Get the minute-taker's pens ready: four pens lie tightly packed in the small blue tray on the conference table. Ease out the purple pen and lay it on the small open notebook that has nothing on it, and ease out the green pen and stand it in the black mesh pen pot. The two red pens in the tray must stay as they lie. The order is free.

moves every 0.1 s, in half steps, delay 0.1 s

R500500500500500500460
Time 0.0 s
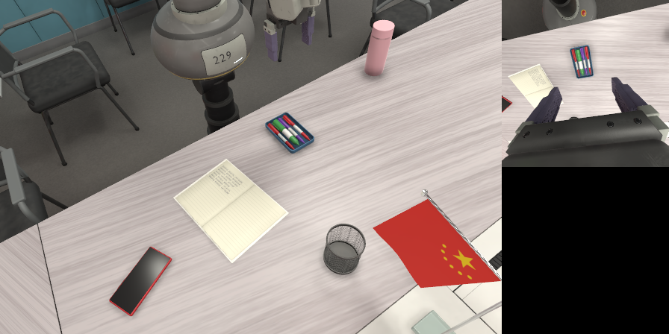C553 R515619431500600500585500553094e486488465

R499508498500500500460
R500520496497500499460
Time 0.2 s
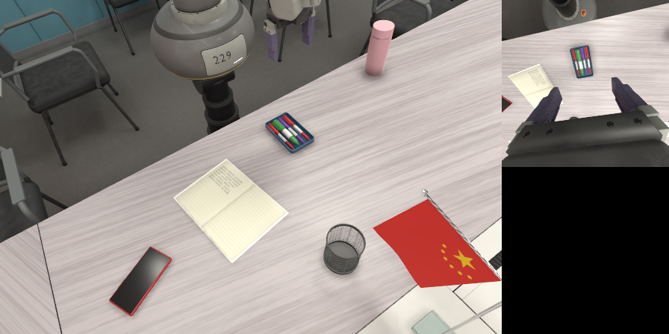C553 R515619431500600500585500553094e486488465

R500544489495500498500
R502570484491500495500
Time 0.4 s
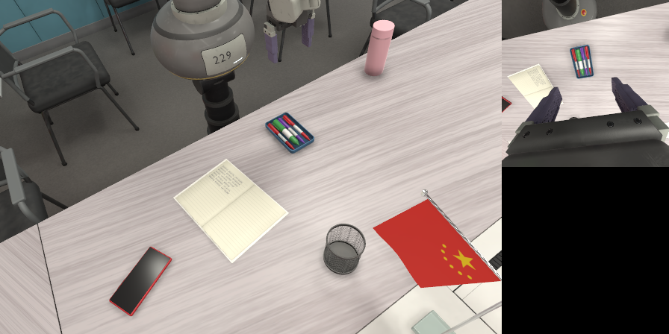C553 R515622431501600499585500553077e488490463

R501596478490500493460
R501612473490500492467
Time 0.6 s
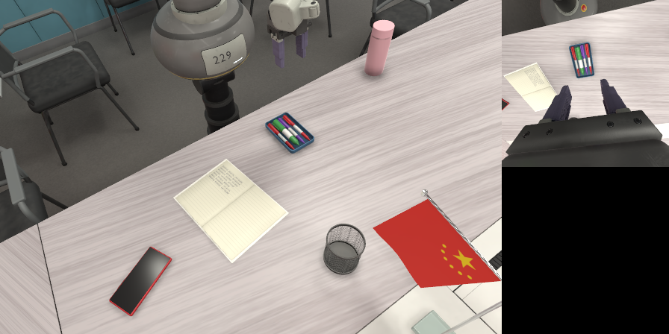C553 R515630429502600496585500553037e492494458

R500620471487500491500
R500622471487500491500
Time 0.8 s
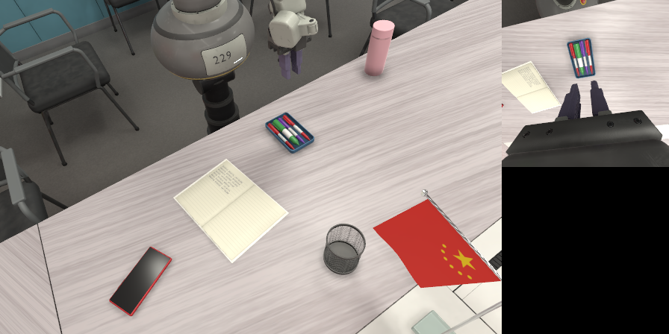C553 R515640426504600493585500553023e497500450

R500624471487500491500
R500624471488498492500
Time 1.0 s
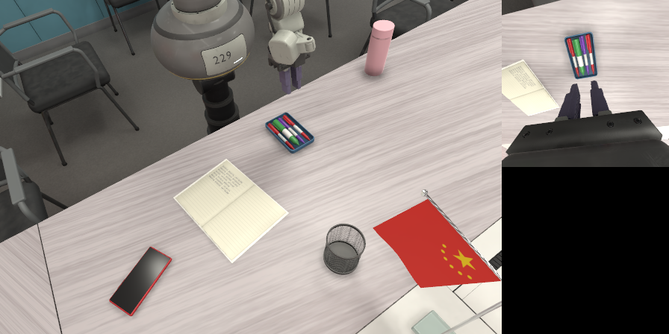C553 R515650424507599490585500553023e501509443

R500622471488500492500
R504616474488500492500
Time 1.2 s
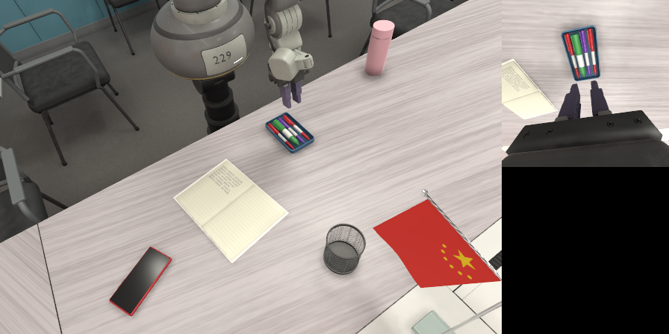C553 R515661422508599487584500554023e504519436

R505606476490500493500
R506594480491500495500
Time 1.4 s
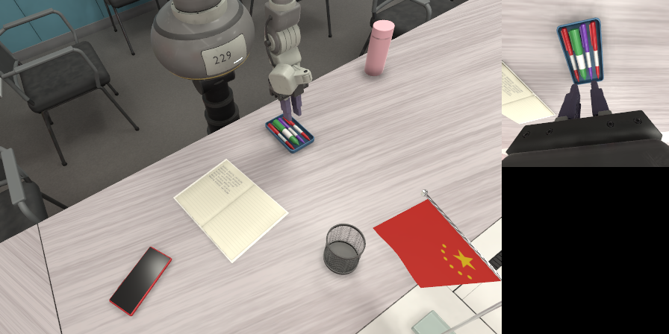C553 R515670420510598484584500554023e507528431

R506572484494500496500
R504550489
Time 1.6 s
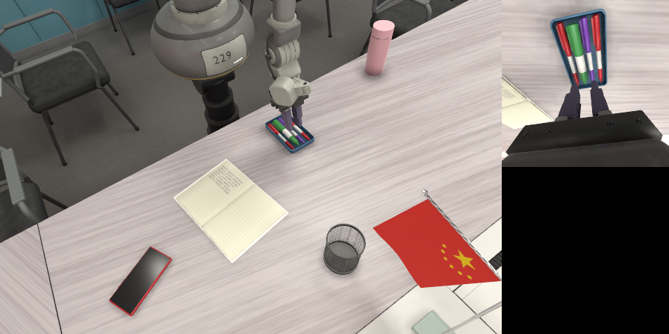C553 R516677418511598482584500554023e509535428

R502528495497500497500
R501514497
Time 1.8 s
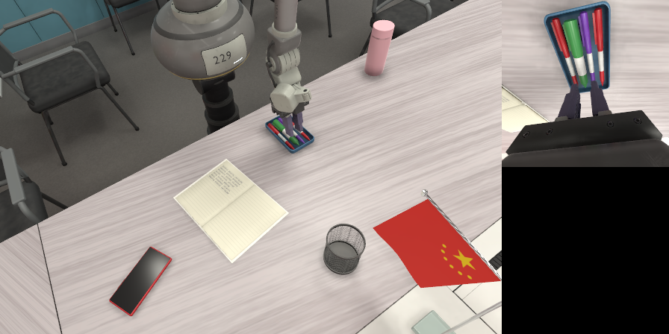C553 R516680417512598481584500554023e509538427

hold
hold
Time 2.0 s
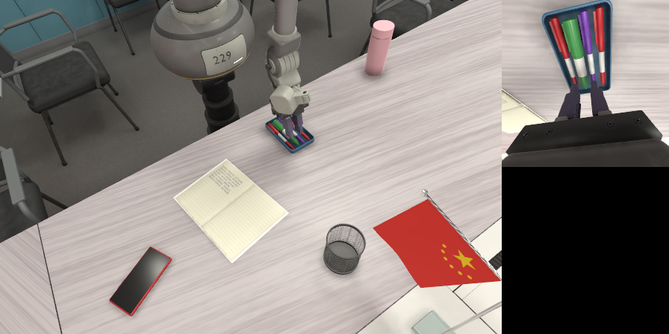C553 R516681417512597481584500554023e509539427

hold
R499510498
R498518496
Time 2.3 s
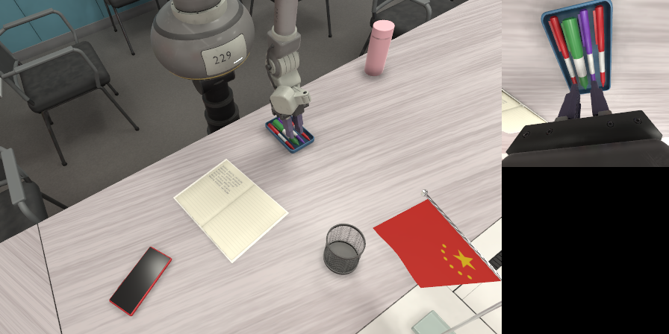C553 R516681417512597481584500554023e509540427

R499524494
R502522495
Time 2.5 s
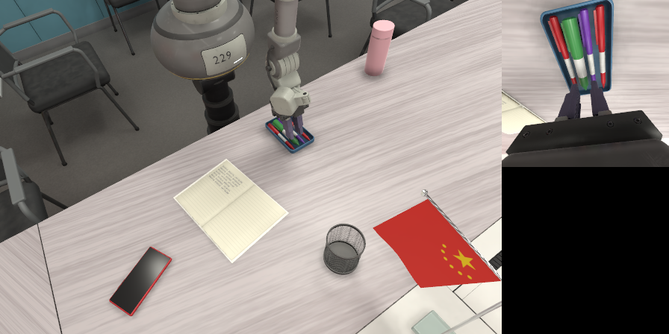C553 R516683417512597481584500554023e509542426

R503518497
R501514497
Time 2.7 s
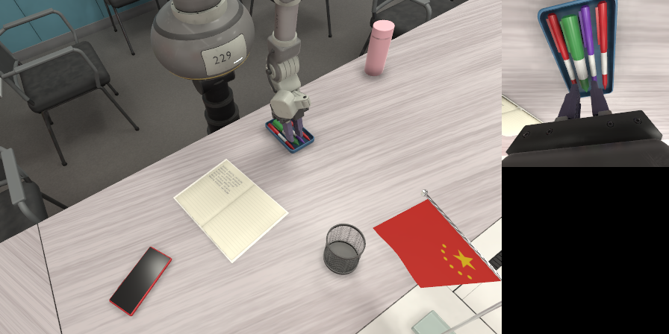C553 R516685416512597481584500554023e510544425

hold
hold
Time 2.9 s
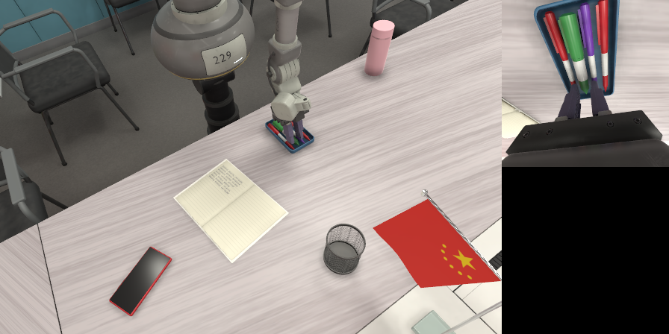C553 R517686416512597481584500554023e510544425

hold
R500500500500502500497
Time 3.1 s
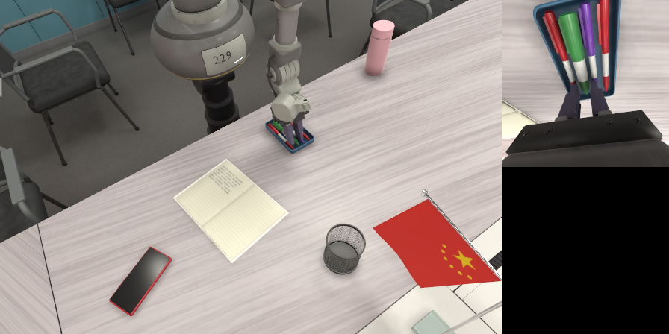C553 R516686416512597481584500554023e510545425

hold
hold
hold
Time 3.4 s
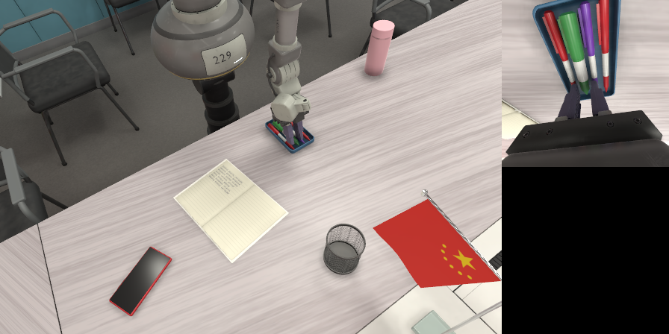C553 R517686416512597481585500553023e510545425

hold
R501498502500500500497
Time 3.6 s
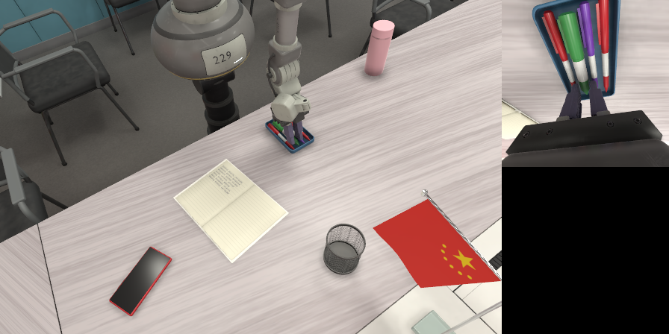C553 R517686416512597481585500553020e510545425

hold
R500498500500500500497
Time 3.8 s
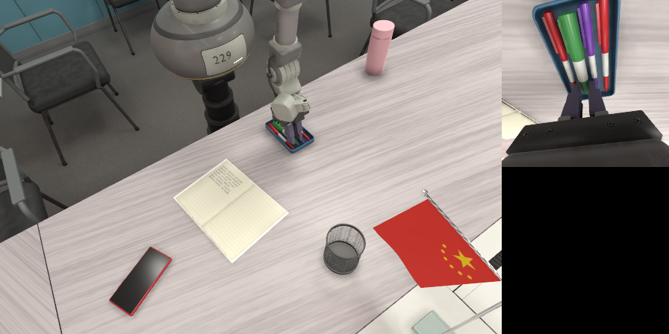C553 R517686416512597481585500553017e510544425

R500500500
hold
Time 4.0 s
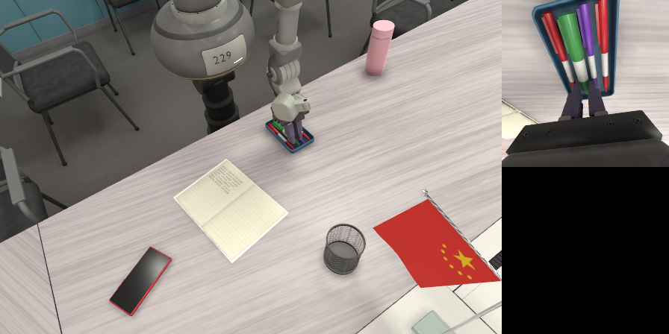C553 R517686416512597481585500553016e510544425

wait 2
R500492500499500498500
R501480497497500497500
R502460486489502496500
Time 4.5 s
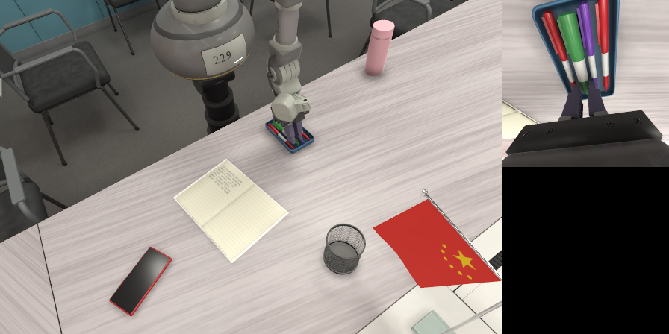C553 R517686416512597480585500553016e510544425

R506444469484504494500
R512430444476508491500
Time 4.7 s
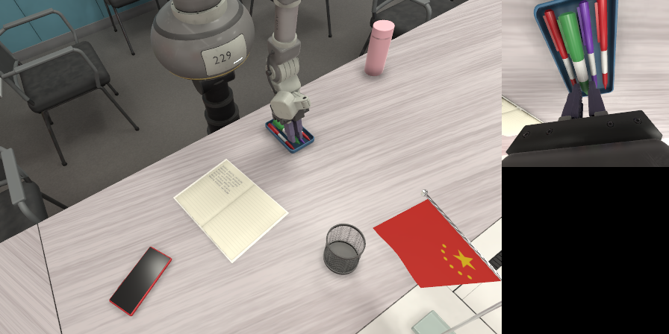C553 R517682415514596477585500553016e510540427

R517422417468510488500
R522416398463510486500
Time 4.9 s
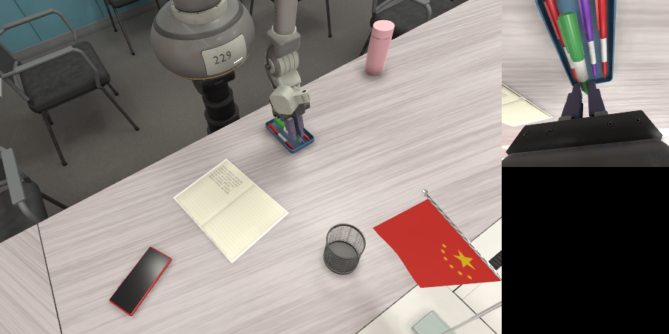C553 R518676410516594470586502550016e509535428

R523414391460510485500
R523412386460512485500
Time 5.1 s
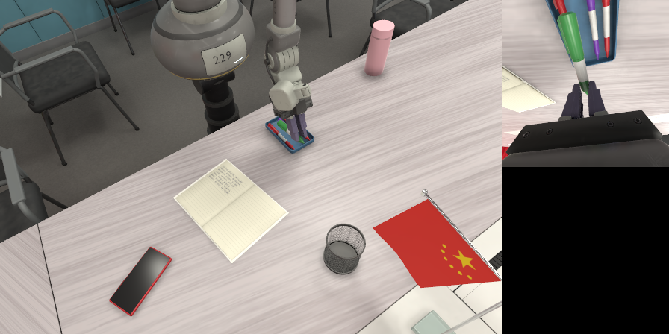C553 R520669401518590460588503548016e508531430

R525410385459512483500
R524410384459512483500
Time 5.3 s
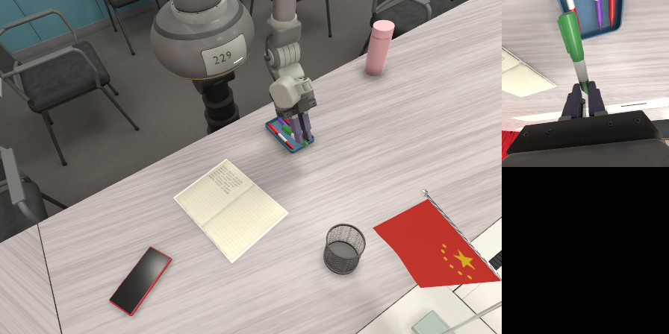C553 R522662392521584450590504544016e508528432

R524414384459512483500
R523422382460512485500
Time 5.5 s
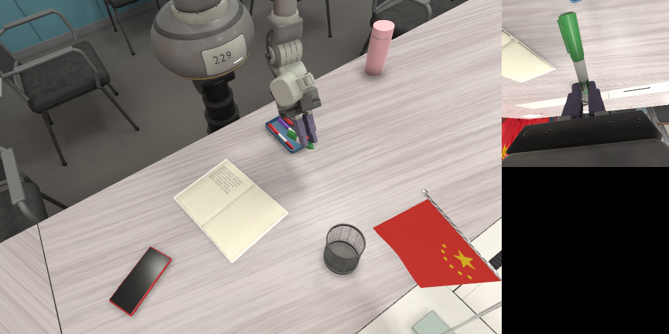C553 R524655382523576440591505541016e507526432

R526432378460512485500
R526448374460512485500
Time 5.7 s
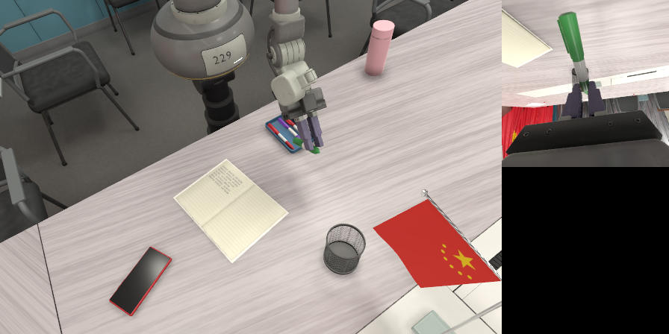C553 R526648372524568431593505537016e508526433

R528462369462510484500
R527470365463510486500
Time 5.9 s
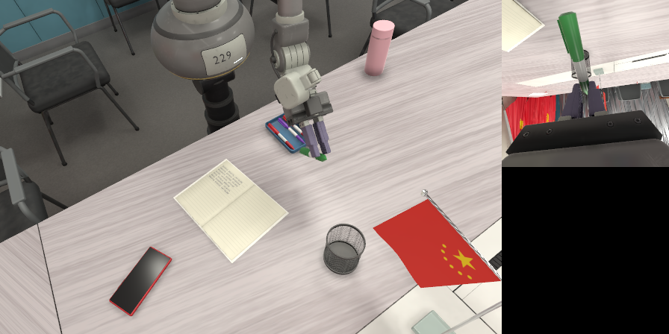C553 R528644361524559423594505533016e508530431

R526474363463510486500
R527476365463510486500
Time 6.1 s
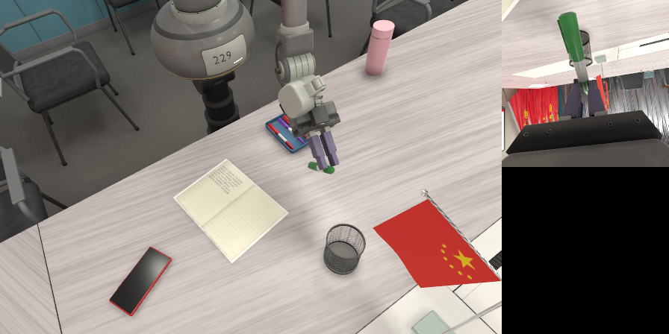C553 R531641350524550417595504530016e509535429

R527476365463510486500
R525478372465510485500
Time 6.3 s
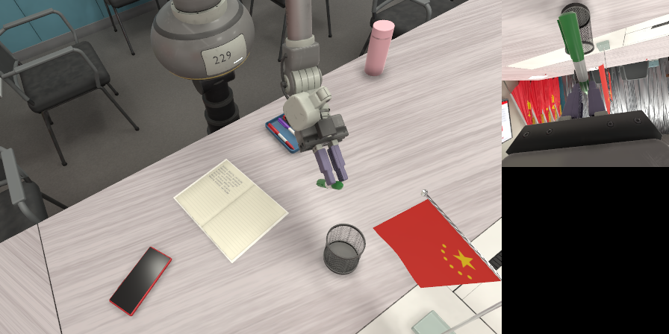C553 R533639338523540411596503527016e510542426

R523478382467510486500
R518484408474508490500
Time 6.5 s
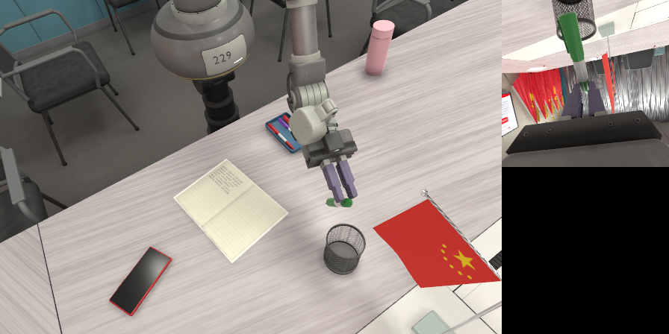C553 R535637327522530407597502523016e510550423

R512488435481506493500
R507494466489502496500
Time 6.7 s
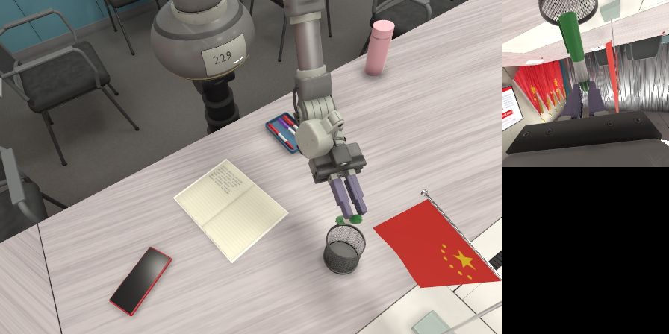C553 R537636319520522405598501521016e509555422

R504498485
R500500496497500499500
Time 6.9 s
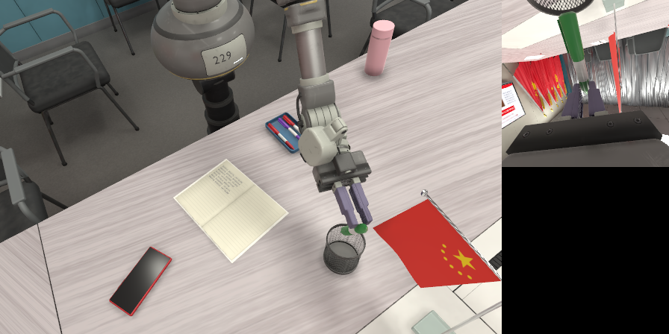C553 R538635316520519404598500520016e509557421

R500500500
hold
